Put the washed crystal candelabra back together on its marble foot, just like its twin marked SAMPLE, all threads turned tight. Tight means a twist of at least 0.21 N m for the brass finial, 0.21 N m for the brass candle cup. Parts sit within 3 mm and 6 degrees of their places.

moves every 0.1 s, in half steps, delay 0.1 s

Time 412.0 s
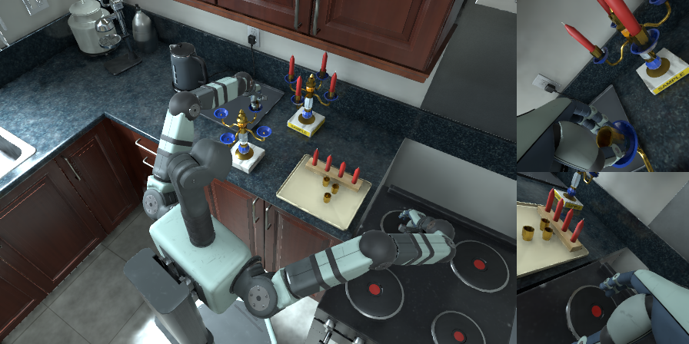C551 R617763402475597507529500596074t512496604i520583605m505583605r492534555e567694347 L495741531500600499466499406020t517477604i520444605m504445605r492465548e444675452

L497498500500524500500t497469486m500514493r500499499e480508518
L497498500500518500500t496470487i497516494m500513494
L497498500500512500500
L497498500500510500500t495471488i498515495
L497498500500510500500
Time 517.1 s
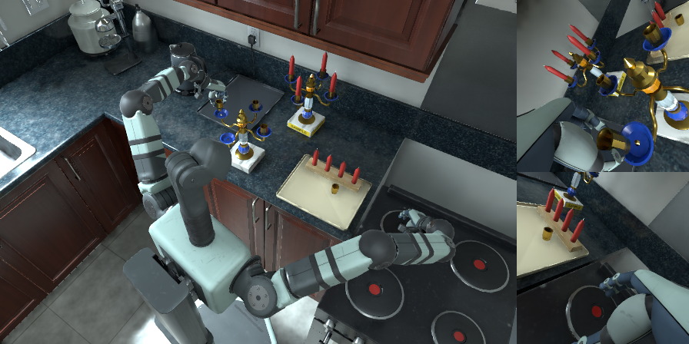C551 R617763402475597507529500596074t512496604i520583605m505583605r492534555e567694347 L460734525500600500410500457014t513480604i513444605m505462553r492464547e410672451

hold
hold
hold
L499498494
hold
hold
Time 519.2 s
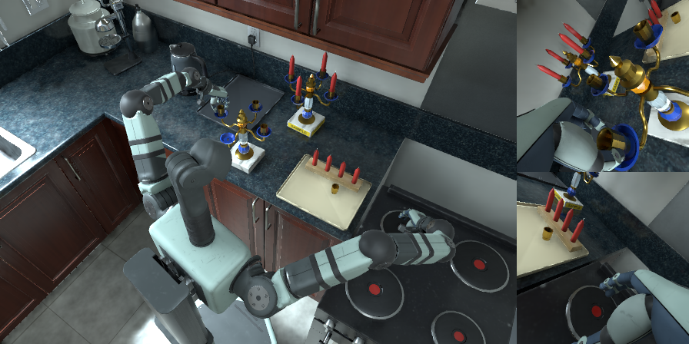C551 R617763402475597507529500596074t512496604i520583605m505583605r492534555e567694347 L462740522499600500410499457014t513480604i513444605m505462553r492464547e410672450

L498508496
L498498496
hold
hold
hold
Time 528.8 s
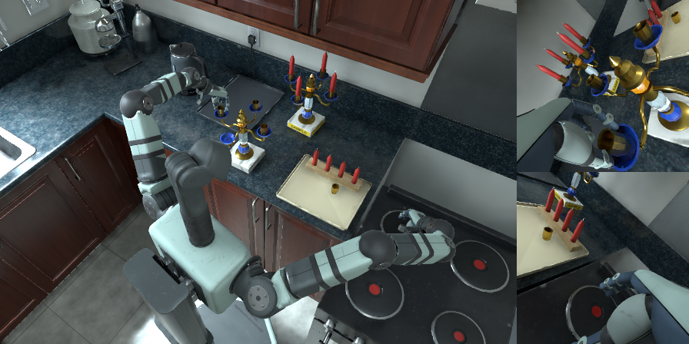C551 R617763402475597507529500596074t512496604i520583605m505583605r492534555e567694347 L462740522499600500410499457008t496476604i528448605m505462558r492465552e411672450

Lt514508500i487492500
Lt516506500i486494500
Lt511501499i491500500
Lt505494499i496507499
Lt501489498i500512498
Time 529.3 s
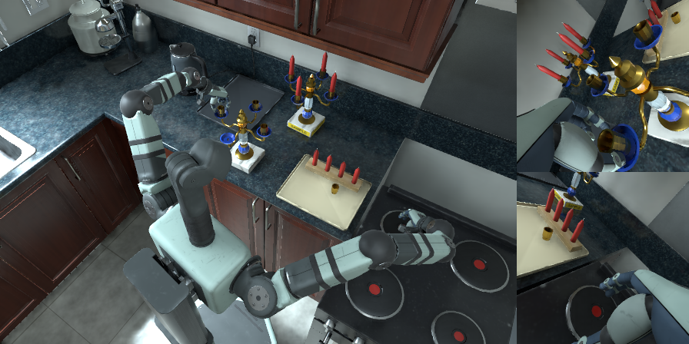C551 R617763402475597507529500596074t512496604i520583605m505583605r492534555e567694347 L462740522499600500410499457019t512483605i513439606m505462558r492465552e411672450

Lt501488498i502512498
Lt498490498i502511498
Lt497490498
Lt496489498i503511497
Lt495488498i504511497
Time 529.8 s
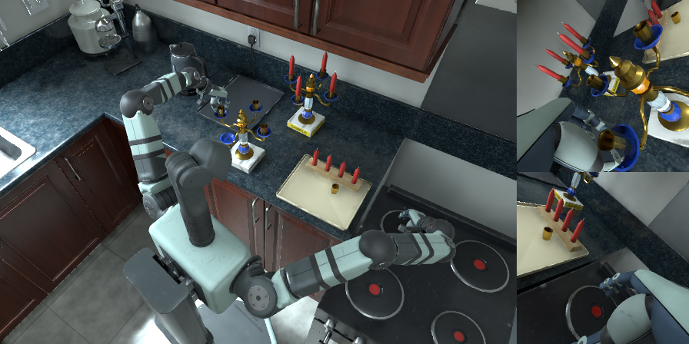C551 R617763402475597507529500596074t512496604i520583605m505583605r492534555e567694347 L462740522499600500410499457014t512480604i513444606m505462558r492465552e411672450

Lt495487498i505512497
Lt496486498i504512497
Lt498485498i503513497
Lt499485498i501513497
hold
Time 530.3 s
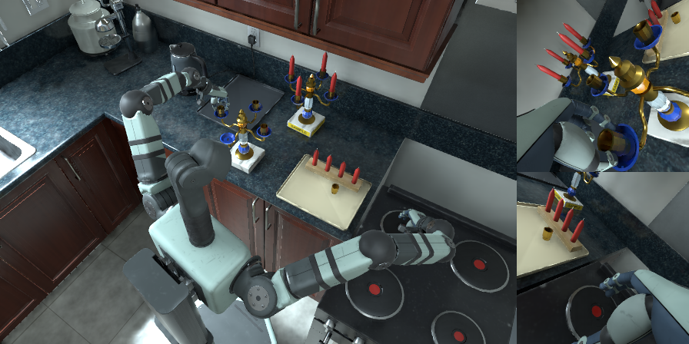C551 R617763402475597507529500596074t512496604i520583605m505583605r492534555e567694347 L462740522499600500410499457009t501477604i523448606m505462558r492465552e411672450

Lt496498500i504500500
Lt495500500i504497500
Lt497502500i503496500
Lt504505500i497493500
Lt512507500i490492500
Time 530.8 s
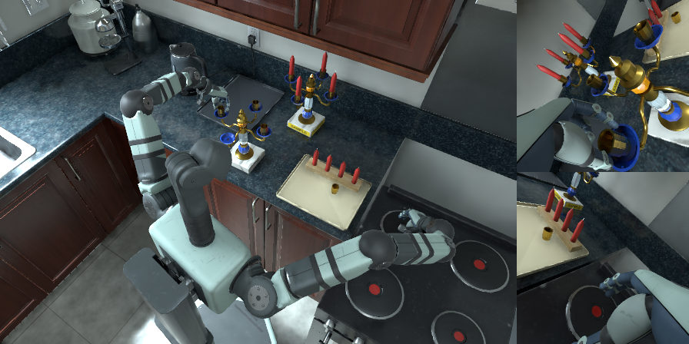C551 R617764402475597507529500596074t512496604i520583605m505583605r492534555e567694347 L462740522499600500410499457009t495476604i528447606m505462558r492465552e411672450

Lt516507500i485493500
Lt513503499i488498500
Lt508497499i494504499
Lt503491499i499510499
Lt501488498i501513498
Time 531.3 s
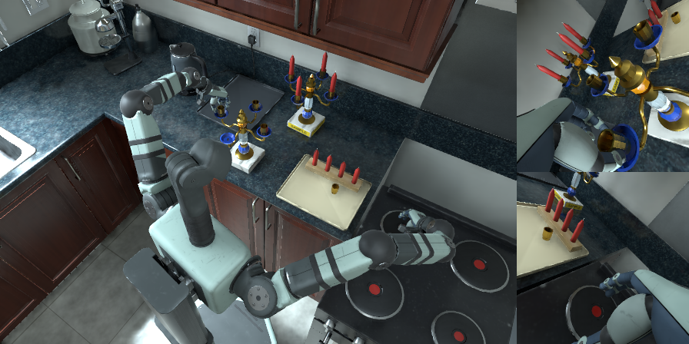C551 R617763402475597507529500596074t512496604i520583605m505583605r492534555e567694347 L462740522499600500410499457016t513481604i512442605m505462558r492465552e411672450

Lt498489498i502512498
Lt497490498
Lt496489498i503511497
Lt496488498i504511497
Lt496487498i505512497
Lt496486498i505512497
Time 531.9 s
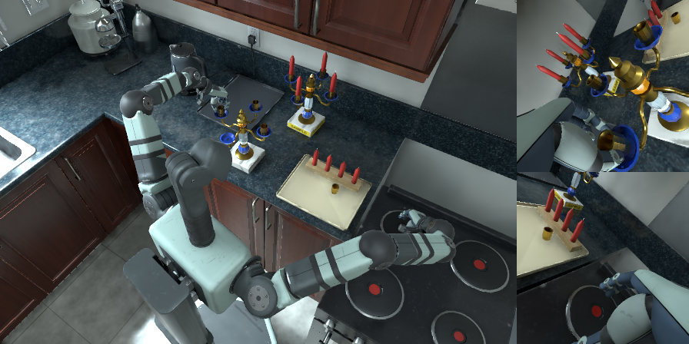C551 R617763402475597507529500596074t512496604i520583605m505583605r492534555e567694347 L462740522499600500410499457013t510479605i515444606m505462558r492465552e411672450

Lt496485498i503513497
Lt497485498i501513497
Lt499485498
Lt495496499i503501500
Lt495499499i505498500
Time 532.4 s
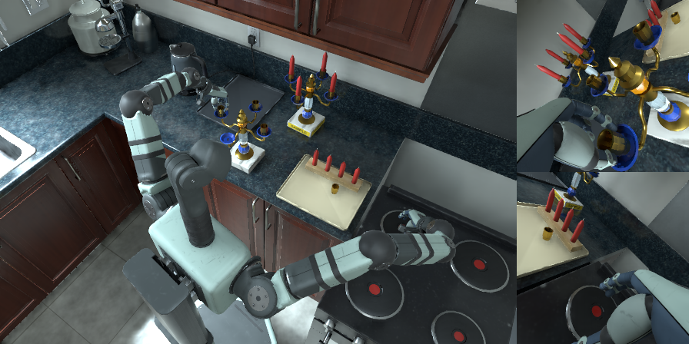C551 R617763402475597507529500596074t512496604i520583605m505583605r492534555e567694347 L462739522499600500410499457007t501476605i524450606m505462558r492465552e411672450

Lt495501500i504497500
Lt501504500i500495500
Lt508507500i492492500
Lt515507500i486492500
Lt515506500i486495500
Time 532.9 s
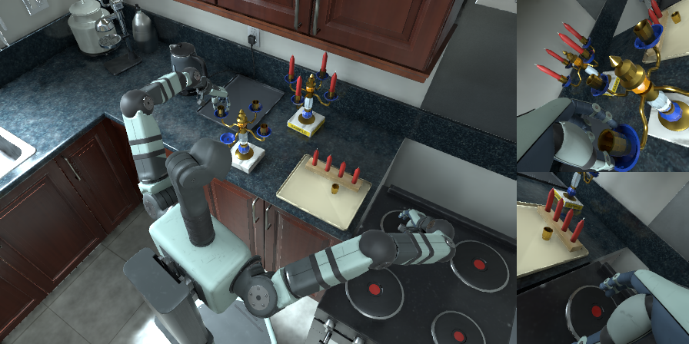C551 R617764402475597507529500596074t512496604i520583605m505583605r492534555e567694347 L462740523499600500410499457013t499479605i525444606m505462558r492465552e411672450

Lt510500499i492501499
L498500499t505493499i498508499
Lt502488498i501513498
Lt498489498i501512498
hold
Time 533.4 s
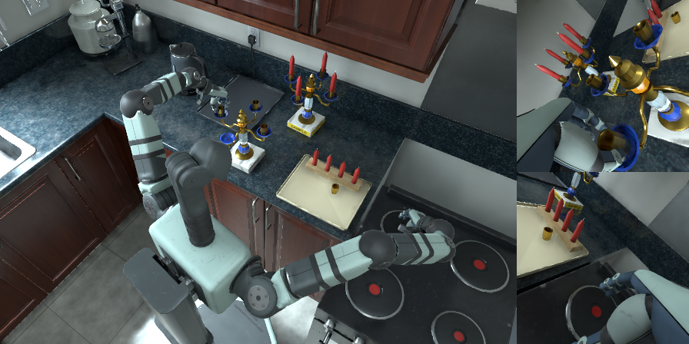C551 R617763402475597507529500596074t512496604i520583605m505583605r492534555e567694347 L462740522499600500410499457014t513480604i513444605m505462558r492465552e411672450

Lt497489498i502511498
Lt497488498i504511497
Lt496488498i505511497
Lt495486498i505512497
Lt496485498i504512497
Lt497485498i502513497
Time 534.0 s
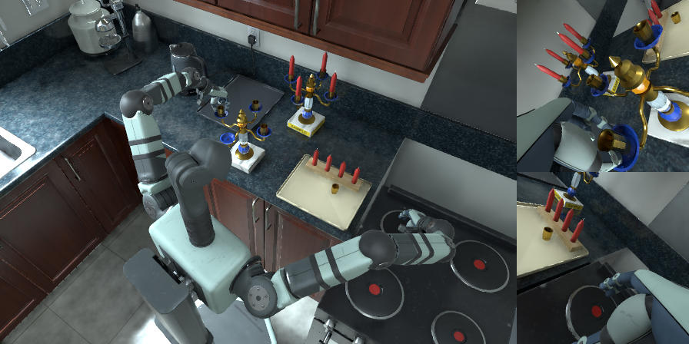C551 R617763402475597507529500596074t512496604i520583605m505583605r492534555e567694347 L462740522499600500410499457013t507479605i518445606m505462558r492465552e411672450

Lt499485498i500512497
Lt496496500i503502500
Lt495499500i504499500
Lt495500499i504497500
Lt499502499i502496500
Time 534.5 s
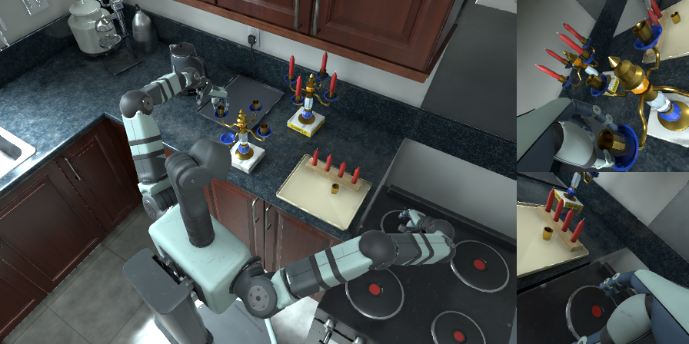C551 R617763402475597507529500596074t512496604i520583605m505583605r492534555e567694347 L462740522499600500410499457007t497476605i526449606m505462558r492465552e411672450

Lt506506500i496493500
Lt513508500i488492500
Lt516507500i485494500
Lt512502500i489499500
Lt506495499i495505499
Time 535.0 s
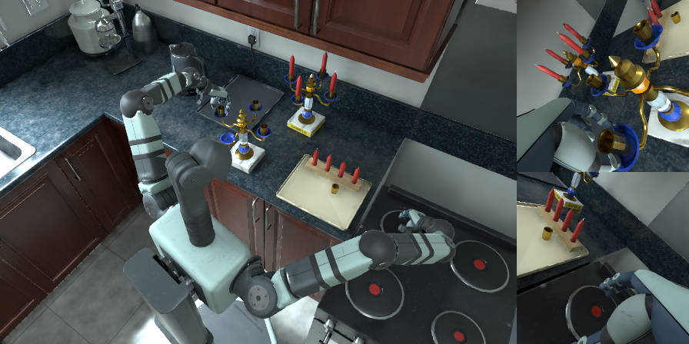C551 R617763402475597507529500596074t512496604i520583605m505583605r492534555e567694347 L462740522499600500410499457019t507482605i517439606m505462558r492465552e411672450

Lt502489498i500511498
Lt501487498i502513498
Lt498490498
Lt497490498
Lt496489498i503511497
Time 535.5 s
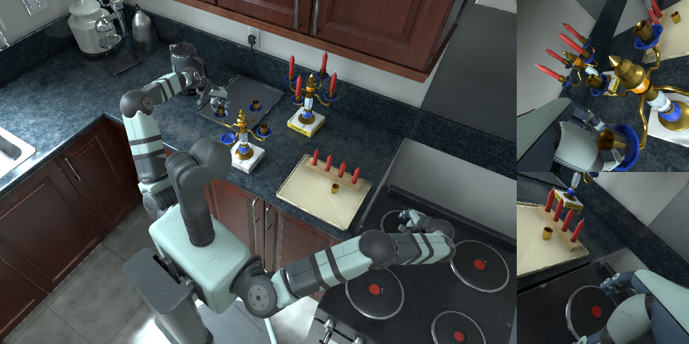C551 R617763402475597507529500596074t512496604i520583605m505583605r492534555e567694347 L462740522499600500410499457014t513479604i513443606m505462558r492465552e411672450

Lt496488498i504512497
Lt496487498i505512497
Lt496486498i504512497
Lt497485498i503513497
Lt499485498i501513497
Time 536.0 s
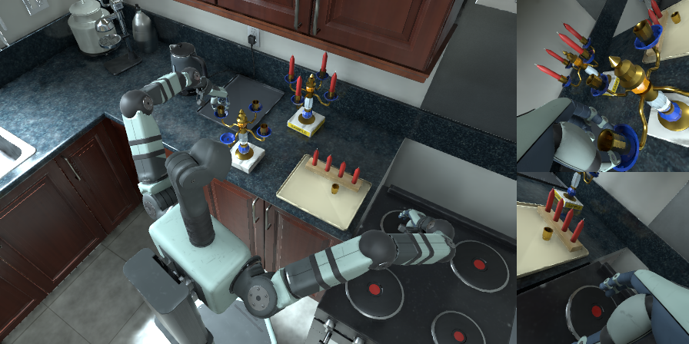C551 R617763402475597507529500596074t512496604i520583605m505583605r492534555e567694347 L462740522499600500410499457011t505478605i520445606m505462558r492465552e411672450

hold
Lt497497500i504501500
Lt495500500i505498500
Lt496501500i504497500
Lt502504500i498494500
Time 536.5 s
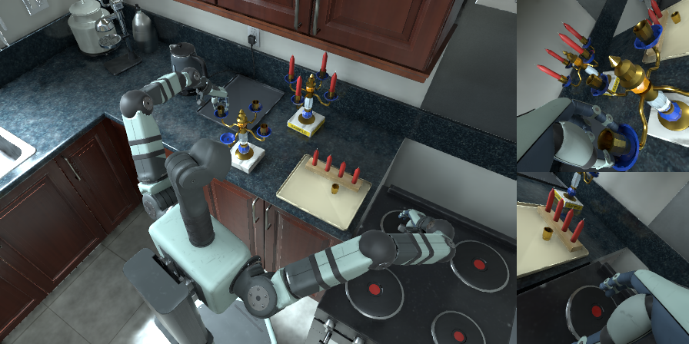C551 R617763402475597507529500596074t512496604i520583605m505583605r492534555e567694347 L462740522499600500410499457007t497476605i527449606m505462558r492465552e411672450

Lt510507500i490492500
Lt516508500i485493500
Lt515504499i488497499
Lt509499499i494503499
Lt504492499i499509499
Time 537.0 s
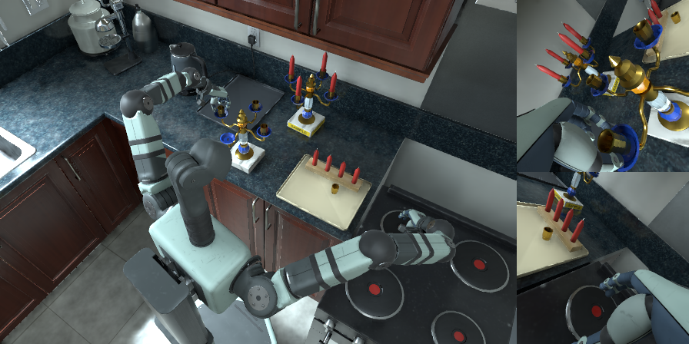C551 R617763402475597507529500596074t512496604i520583605m505583605r492534555e567694347 L462740522499600500410499457019t510483605i514439606m505462558r492465552e411672450

Lt501488498i501512498
Lt498489498i501511498
Lt497490498i501511498
Lt496489498i502511498
Lt496489498i504511497
Lt495488498i505512497
